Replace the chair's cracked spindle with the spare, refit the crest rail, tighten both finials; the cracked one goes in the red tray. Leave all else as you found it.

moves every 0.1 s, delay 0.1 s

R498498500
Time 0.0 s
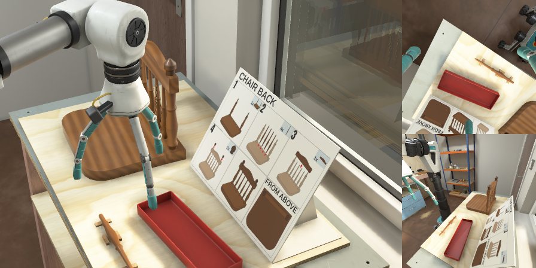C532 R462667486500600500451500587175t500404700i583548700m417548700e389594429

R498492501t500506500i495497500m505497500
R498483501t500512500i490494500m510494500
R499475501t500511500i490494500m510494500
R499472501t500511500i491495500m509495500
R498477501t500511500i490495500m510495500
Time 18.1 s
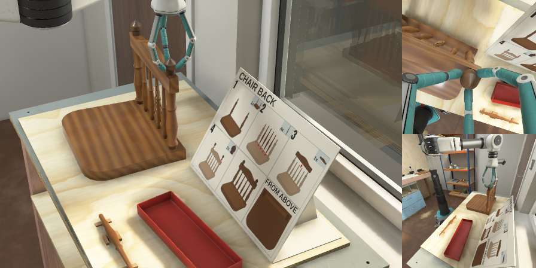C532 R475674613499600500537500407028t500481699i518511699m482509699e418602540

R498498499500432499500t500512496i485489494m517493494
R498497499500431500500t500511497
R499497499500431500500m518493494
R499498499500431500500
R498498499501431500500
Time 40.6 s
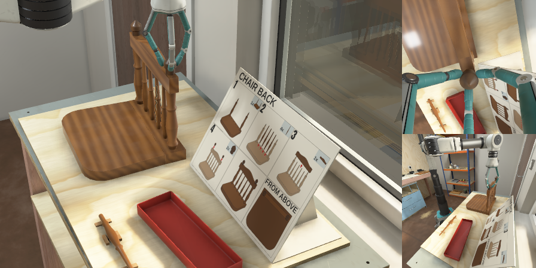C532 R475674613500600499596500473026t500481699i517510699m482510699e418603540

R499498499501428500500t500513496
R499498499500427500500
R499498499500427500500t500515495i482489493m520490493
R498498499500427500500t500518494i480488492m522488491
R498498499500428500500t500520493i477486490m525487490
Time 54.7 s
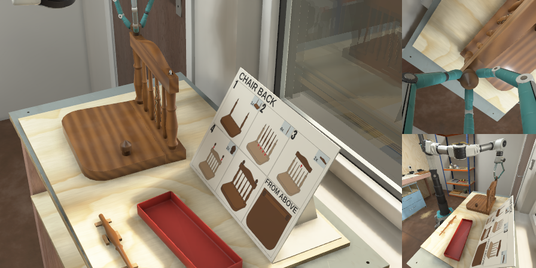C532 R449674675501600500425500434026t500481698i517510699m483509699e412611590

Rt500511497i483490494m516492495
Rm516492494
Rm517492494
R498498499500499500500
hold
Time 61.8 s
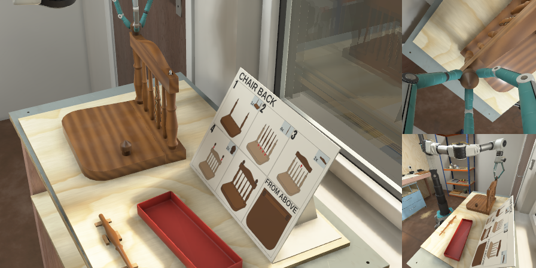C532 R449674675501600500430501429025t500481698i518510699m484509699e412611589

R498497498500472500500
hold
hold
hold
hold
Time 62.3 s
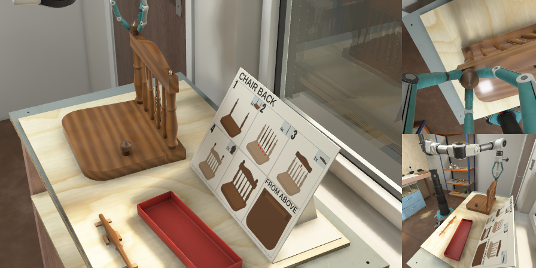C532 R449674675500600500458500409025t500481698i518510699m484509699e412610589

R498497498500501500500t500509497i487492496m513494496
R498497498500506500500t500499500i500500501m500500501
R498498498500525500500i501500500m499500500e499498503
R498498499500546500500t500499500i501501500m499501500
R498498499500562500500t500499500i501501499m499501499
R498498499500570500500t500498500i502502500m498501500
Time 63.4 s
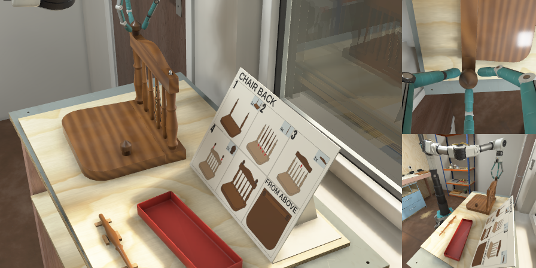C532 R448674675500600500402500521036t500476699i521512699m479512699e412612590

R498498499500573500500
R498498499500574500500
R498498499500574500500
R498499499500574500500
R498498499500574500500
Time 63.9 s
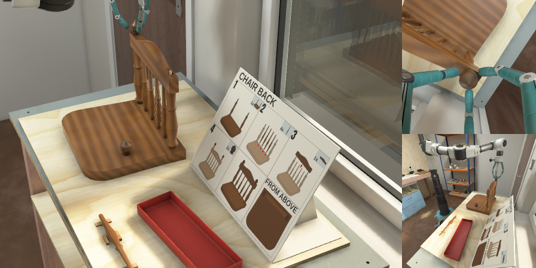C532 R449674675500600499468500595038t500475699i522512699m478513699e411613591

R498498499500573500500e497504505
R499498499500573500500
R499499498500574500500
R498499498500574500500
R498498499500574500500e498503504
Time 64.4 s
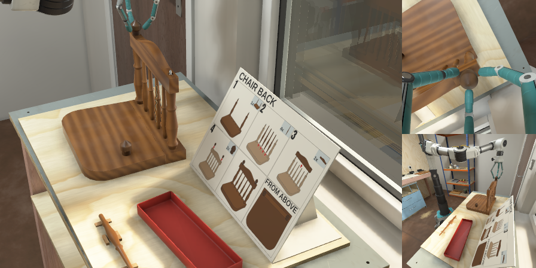C532 R449674675499600500565501576038t500475699i522512699m478513699e410615592

R498498499500573500500
R498498499500573500500
R498499498500574500500
R498499499500574500500
R498498499500574500500
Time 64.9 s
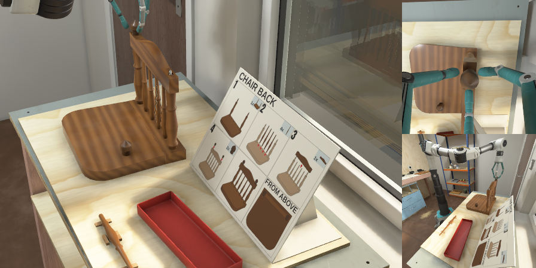C532 R449674675499600500598501482038t500475699i522512699m478513699e410618592

R498498499500574500500e497506504
R498498498500570499500
R498499498500550499500
R498498499500528500500
hold
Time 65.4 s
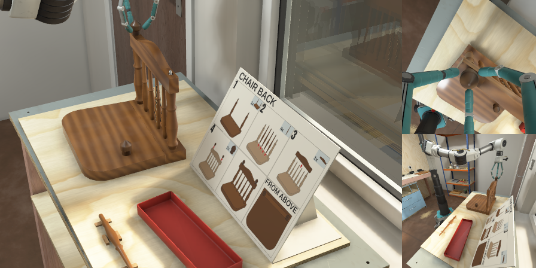C532 R449674675500600501546501411038t500475699i522512699m478513699e409621592

hold
R498498499
hold
Rt500503500i496498500m504498500
R498499499500498499500
R498499499500497499500t500503500i496498500m504498500
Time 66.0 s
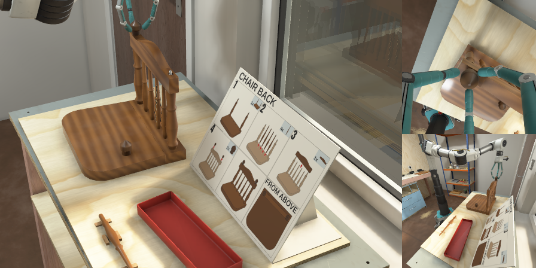C532 R449674675500600501541501409034t500476699i520511699m480512699e409621593

R498499499500496500500t500503500i497498500m503498500
R498499499500485500500t500503501i501500500
R498499499500464500500t500499501i499499500m501499500
R498499499500444500500t500506498i488493496m511494496
R498498499500433500500t500513495i480489493m519490493
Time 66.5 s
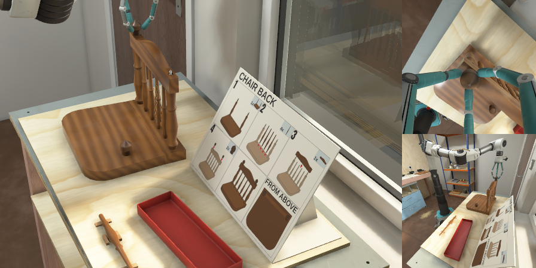C532 R449674675500600500562500422030t500479700i519511700m482510700e409621593

R498498499500429500500t500515495i479487492m521489492e502490500
R498497499501427500500t500511496i483488493m519492493
R498497499501427500500
R498497499500426500500i484487493
R498497499500426500500
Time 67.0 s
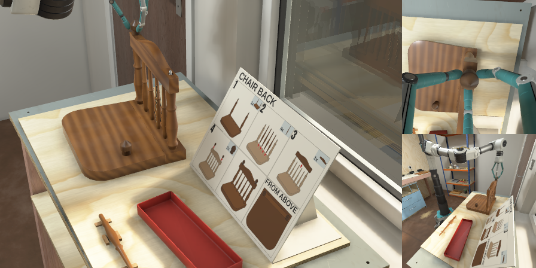C532 R449674675500600500598500520026t500481698i517511699m483508699e410617591

R498497500500426500500t500511497
R498497500500427500500t500513496i481486492m522491492e500492503
R497497499500427500500t500512496i483487493m521493493
R497497499500427500500t500514496i480486492m523491492
R497497499500426500500t500516495i477484490m526490490
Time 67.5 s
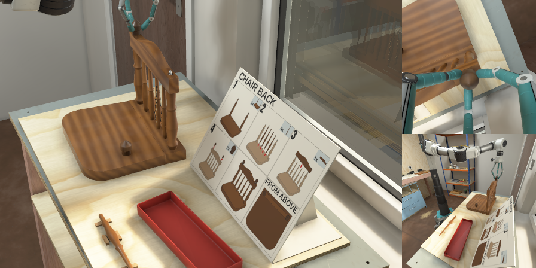C532 R449674675500600500542501591026t500481698i517510699m483508699e410615591

R497497499500426500500t500517494i476483489m527489489
R497497499500426500500
R497497499500426500500e501492503
R497497499500427500500
R497497499500427500500
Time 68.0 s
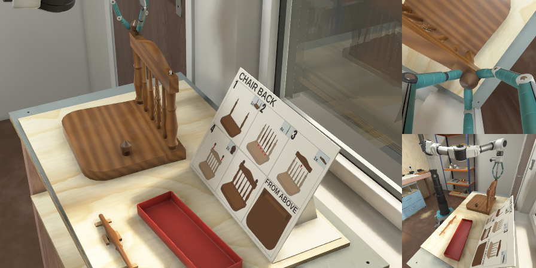C532 R449674675500600499443500582025t500481698i517510699m483508699e411613591

R497497499500427500500
R497497499500426500500
R497497498500426499500m527490490
R497497498500426499500
R498497498500426499500e501495500
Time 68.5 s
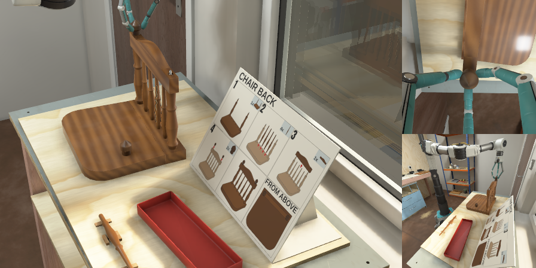C532 R449674675500600500400500493025t500480698i517509699m484508699e412612590

R498497498500427500500
R498497498500427500500
R498497498500439500500
R498497499500461500500
Rt500511497i482489493m518495494
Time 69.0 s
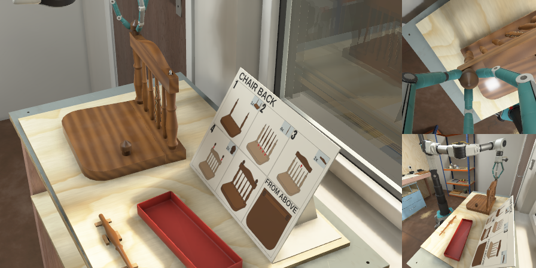C532 R448674675501600500449500414025t500481698i517509699m484508699e412610589

hold
R498497499501498500500m518494494
hold
hold
R498497499500501500500t500508498i486491495m514495496
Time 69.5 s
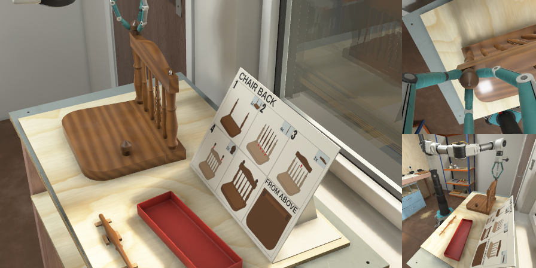C532 R448674675500600500458501409026t500481698i518510699m484509699e412610589

R498497499500506500500t500503500i495497499m505498499
R498497499500525500500t500499500i501500500m499500500
R498498499500547500500i501501500m499501500
R498498498500563500500t500498499i501501499m498500499e499500505
R498499499500570500500t500498500i501502500m498501500
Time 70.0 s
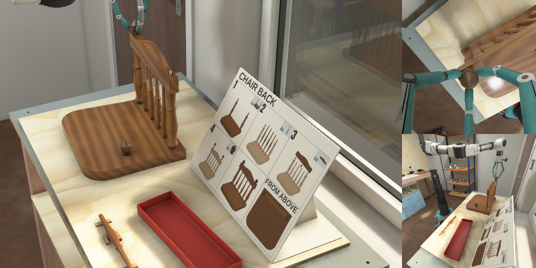C532 R448674675500600500432500427030t500479698i520510699m482510699e412610589

R499499499500572500500t500498500m498501500
R499498499500573500500i501501500
R498498499500574500500i501501500m498501500
R498498499499574500500t500499501i501501500m497502500
R498499498499574500500
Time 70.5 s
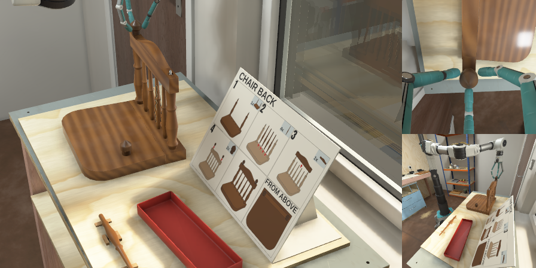C532 R449674675500600500402500520035t500476698i521512699m480512699e412611590

R498499499500574500500t500499500e497504505
R498499499500574500500t500499500
R498498499500573500500
R498498499500573500500
R498498499500574500500e498503505
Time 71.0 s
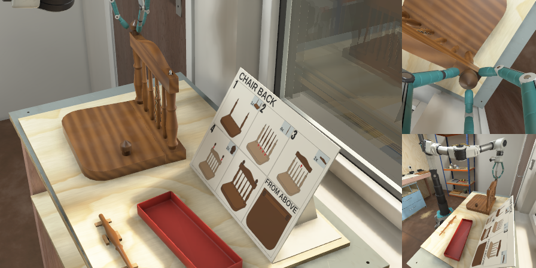C532 R449674675500600499467500595038t500474699i522512699m478513699e411613591

R499498499500574500500
R499498498500574500500
R499499498500574500500
R498499498500574500500
R498498499500574500500e498503502
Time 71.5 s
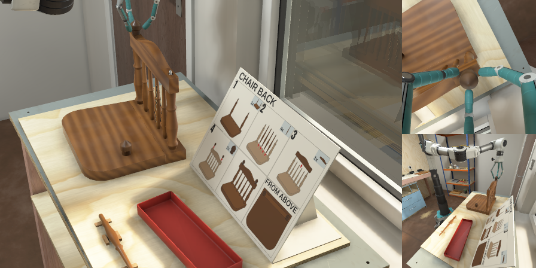C532 R449674675499600500573501568038t500474699i522512699m478513699e410616592

R498498499500573500500
R498498499500573500500
R498498499500574500500
R498499499500574500500
R498498499500574500500
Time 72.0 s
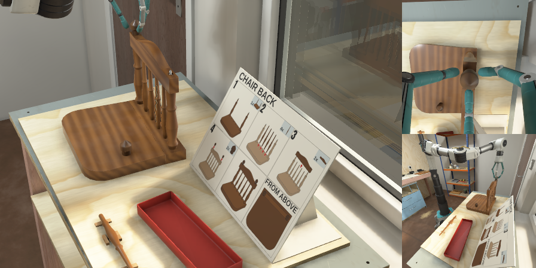C532 R449674675499600501596501472038t500474699i522512699m478513699e410618592

R498499498500574500500
R498498498500570500500e497506504
R498499499500550499500
R498498499500528499500
hold
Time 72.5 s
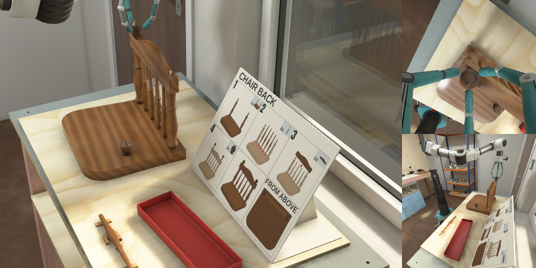C532 R449674675500600501546501411038t500474699i522512699m478513699e409621592

R498498499
R498498499500501500500
hold
hold
R498498499500499500500t500504500i496498500m503498500
R498498499500497500500
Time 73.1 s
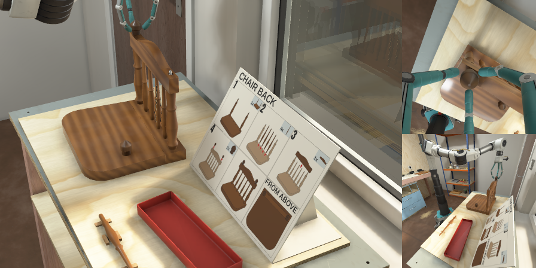C532 R449674675500600501541501409038t500475699i522512699m478513699e409621593

R498498499500496500500t500504500i496498500m503498500
R498498499500493500500t500504500i497498500m503498500
R498499499500475500500i501500500m503498500
R498499499500454500500t500504499i493496498m506497499
R498498498500437500500t500509497i485491495m512494496
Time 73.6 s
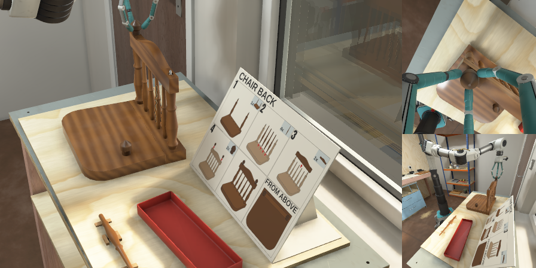C532 R449674675500600500562500422029t500480699i519511699m482509699e409620593

R499498499500430500500t500513496i480488493m518492494e502490501
R498498499500427500500t500512496i482488493
R498498499501427500500m518493494
R498498499501427500500m518494494
R498498499500426500500t500513496i481486492m521493493
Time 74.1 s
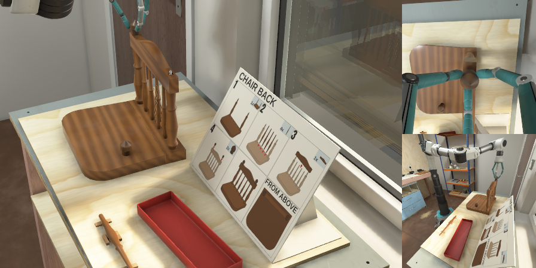C532 R449674675499600500599501510026t500482699i517511699m482508699e410617591

R498498499500426500500t500511496i483488493m519495494
R498498500500426500500t500512496i482487492m520494493e500492503
R498498500500426500500
R498498500500426500500t500514495i480486491m523492491
R498497500500427500500t500516494i477485490m525491490
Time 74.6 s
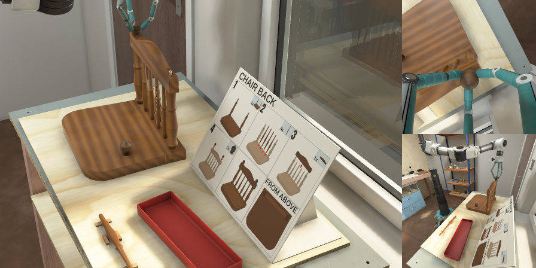C532 R449674675500600499541501591026t500481698i517510699m482509699e411615591

R498497500500427500500t500518494i476484489m526491490
R497497499500427500500
R497497499500426500500e501493501
R497497499500426500500
R497497499500426500500
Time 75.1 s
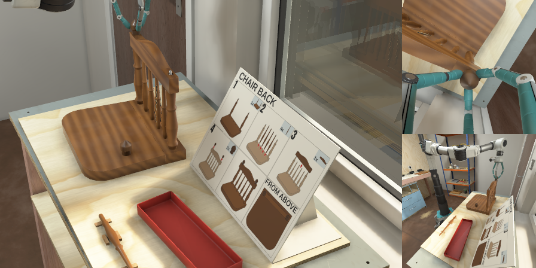C532 R449674675500600499452501588025t500482698i517510699m483509698e411613591

R497497499500426500500
R497497499500426500500
R497497499500426500500
R497497499500426500500t500517494m526492490
R497497499500427500500e500494499
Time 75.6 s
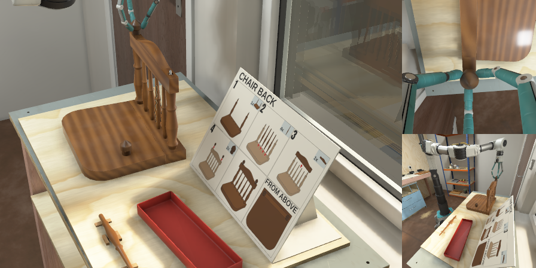C532 R449674675500600499400500492025t500481698i517510699m483509698e411611590

R497497498500427500500
R497497498501427500500
R497497498501430500500i474486489
R498497498501449500500
R498497498500471499500
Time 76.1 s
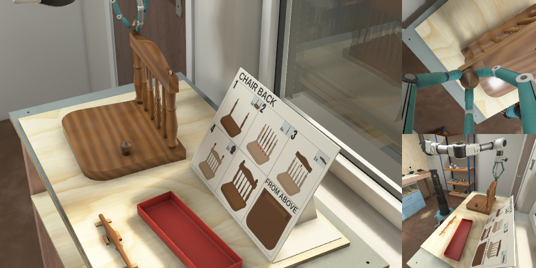C532 R449674675500600500445500417025t500482698i518509699m484509698e412610589

hold
Rt500514496i477488491m521493493
Rt500510497i481491493m517496494
Ri480490493
R498497498500501500500t500505499i490495497m509498498
R498497498500502500500t500501500i500499500m501500500
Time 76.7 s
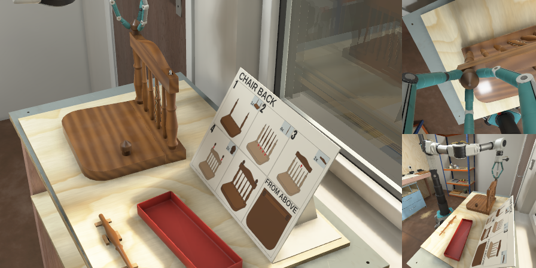C532 R449674675501600500459500409026t500481698i518510699m484510698e412610589

R498497498500514500500t500499500i501500500m499500500
R498498498500534500500i501501500m499501500
R498499499500552500500t500499500i501501500m499501500
R498499499500563500500t500499500i502502500m498501500e497502503
R498499499500567500500
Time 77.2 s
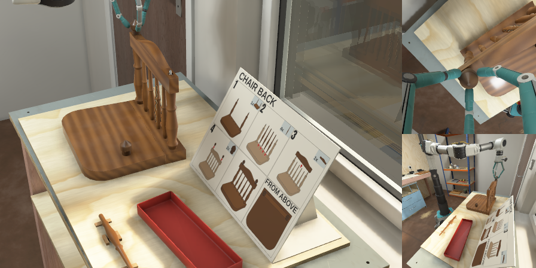C532 R449674675501600500421500438032t500478699i521511699m481511699e412610590

R498498499500569500500t500499499
R498498499500569500500
R498498499500570500500
R499499499500569500500e497504505
R498499499500569500500t500499501m499501500
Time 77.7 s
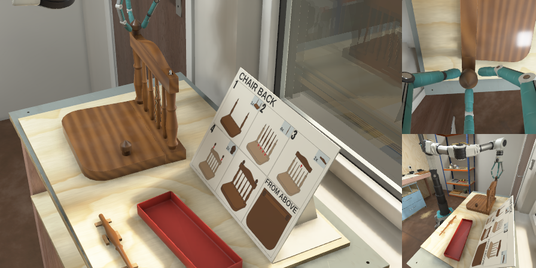C532 R449674675500600499402500521034t500477698i522512699m480512699e412611590

R498498499500569500500t500498501i501501500m498501500
R498498499500569500500t500498501
R498498499500569500500e498502505
R498498499500570500500
R498498499500570500500m499500501
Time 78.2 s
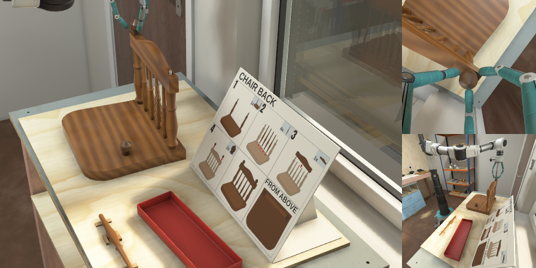C532 R448674675500600499462500593038t500475699i523513700m478513699e411613591

R499498499500569500500
R499499499500569500500t500499500
R499499498500569500500e498505504
R498499498500569500500
R498498498500569500500
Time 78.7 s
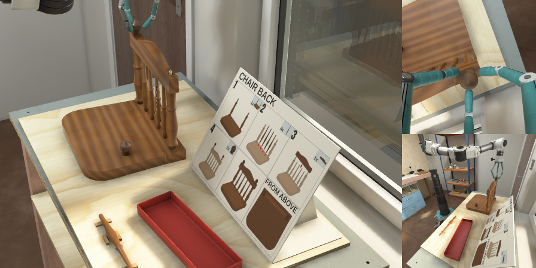C532 R449674675499600500556501583039t500474699i523513700m477513700e410615592

R498498499500569500500e498503504
R498498499500570500500
R498498499500570500500
R498498499500569500500
R498498499500569500500
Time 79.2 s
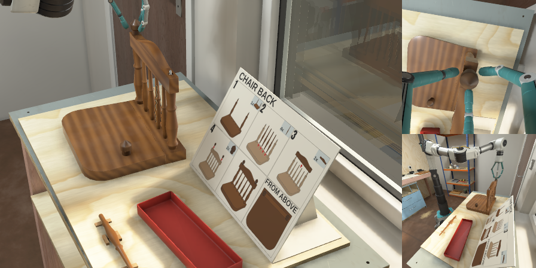C532 R449674675499600500600501500039t500474699i523513700m477513700e410617592

R498499499500569500500e497506503
R498499498500558500500
R498498498500537500500
hold
hold
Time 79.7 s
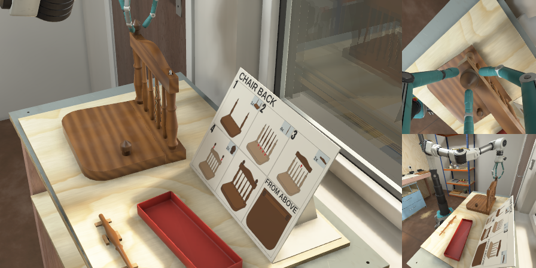C532 R449673675499600501571501429039t500474699i523513700m477513700e409619592

hold
hold
R498498499500499499500t500502501i497499500m503498500
R499498499500498499500t500504501i495498500m505497500
R499498499500497500500t500505500i496497500m505497500
R499499499500493500500t500502500i500499500m501500500
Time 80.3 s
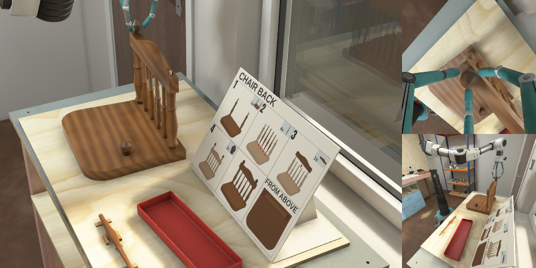C532 R449673675500600501570501428032t500477700i519511700m481510700e409619592

R498499499500476500500t500506498i493496498m508496497
R498498500500456500500t500512496i485492495m516492494
R498498499500441500500t500512496i484491494m517491494
R498497499500434500500t500513496i483489493m519490493
R498497499500432500500i483488493m520491493e501491500
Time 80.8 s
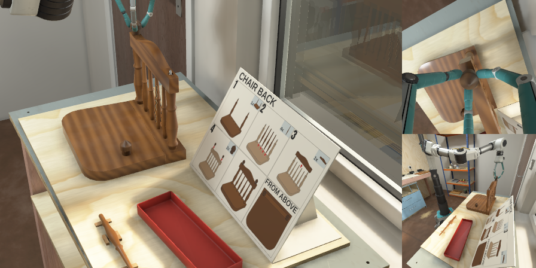C532 R449674675499600500592501461026t500481699i517511699m482509699e409618592

R498497499500431500500t500513496m521491493
R498497499500431500500i483487493
R498497499501431500500t500514496i482488493
R498497500500431500500i481487492m522490492
R498497499500431500500t500515495
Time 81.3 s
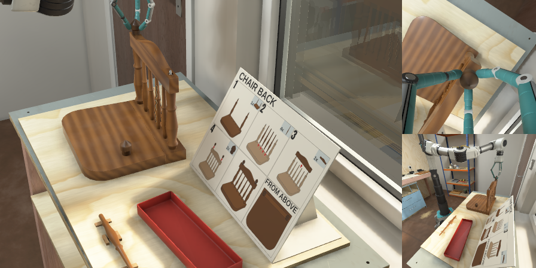C532 R449674675499600500579501561026t500481699i517510699m483509699e410615591

R498497500500431500500i480487492m523490492e500493504
R498497500500431500500t500516495m523490491
R498497499500431500500t500517495i478486491m525489491
R497497499500431500500t500519494i476485490m526488490
R497497499500431500500m526488489
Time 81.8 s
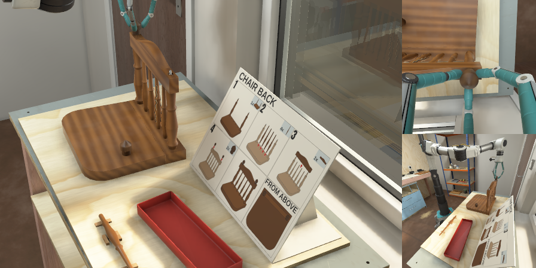C532 R449674675500600499504501600026t500481699i517510699m483509699e411614591

R497497499500431500500
R497497499500431500500e500494502
R497497499500431500500
R497497499500431500500
R497497499500431500500
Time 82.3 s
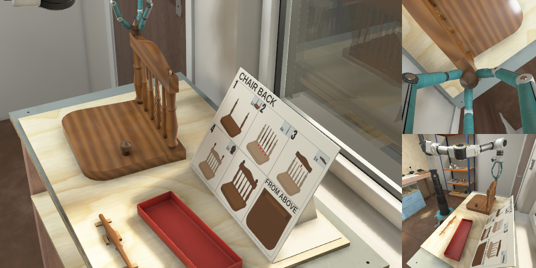C532 R449674675500600499420501559025t500481699i517510699m483509699e411612591

R498497499500431500500
R498497499500431500500
R498497498500431500500e500496500
R498499498500431500500
R499499498500431500500t500518494i474485489m525487490
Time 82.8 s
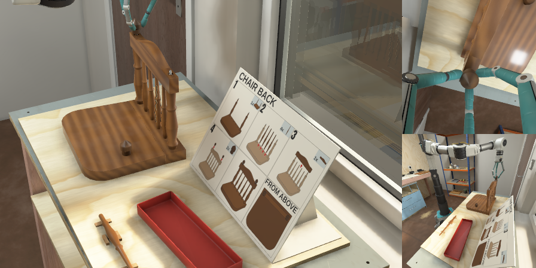C532 R449673675500600500406500467025t500481699i518509699m484510699e412611590

R498498499501434500500
R498497499501452500500
R498496499
Ri474486489m524487490
Rt500512496i481491493m517491494
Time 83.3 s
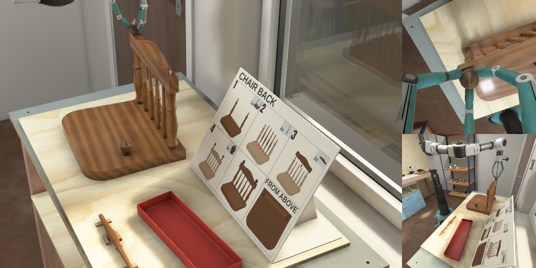C532 R449673675500600500457501410025t500481698i518509699m484510699e412610589

hold
Rt500512497
hold
hold
R498488498
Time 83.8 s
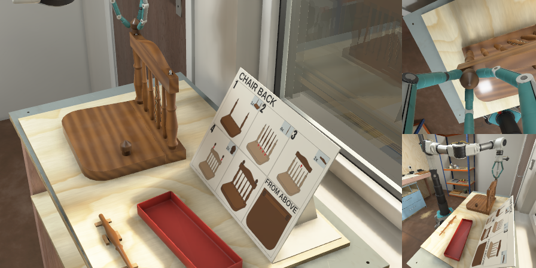C532 R449673675500600501459501409026t500481699i518510699m484510699e412610589

R495480497500502499500
R483481490500512500500e505494487
R469490482500524500500e509498475
R459503476500536500500e510504465
R455515474500545501500e509507465
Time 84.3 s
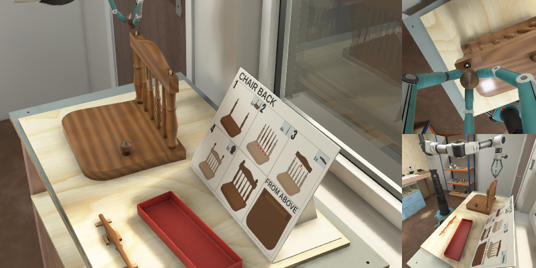C532 R445668673501600501449501414026t500481699i518510699m484510699e414608585

R460532477500550501500t500514495i478489491m520489492e506512469
R467546481499553501500t500516495i475487490m522487491e503514477
R474558485499554501500t500518494i473486489m525486490e501516484
R479563487500555501500
R482566488500555501500
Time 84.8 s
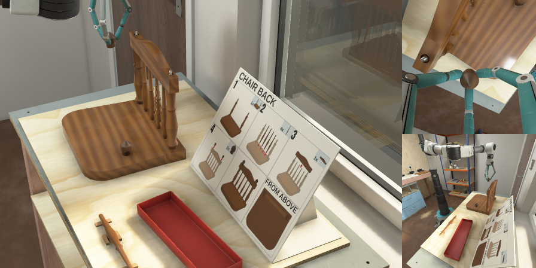C532 R429685664501600500404501473025t500482698i517510699m484509699e416614572

R483567488500554501500
R485567488500553501500
R487566489501550500500
R490561490501543500500
R492553491500535500500
